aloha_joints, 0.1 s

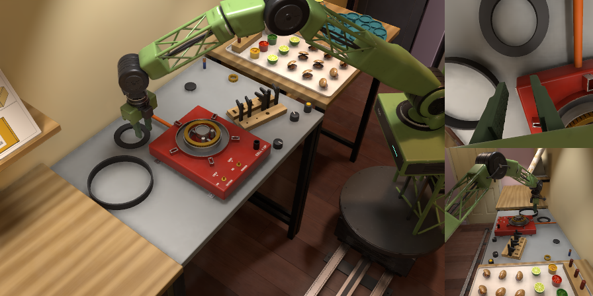R joints -8 52 66 0 64 49, 1046 139 904, -2 -1 -100, -66 -76 1, 35. Torso joints 545. Base. Camera 847 1260 1998, -3 -69 -72, -100 5 0
[-0.141, 0.902, 1.147, -0.003, 1.109, 0.857, 0.33, 0.545, 0.000, 0.000, 0.000]

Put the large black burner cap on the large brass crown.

[-0.120, 0.989, 0.991, 0.004, 1.167, 0.832, 0.33, 0.545, 0.000, 0.000, 0.000]
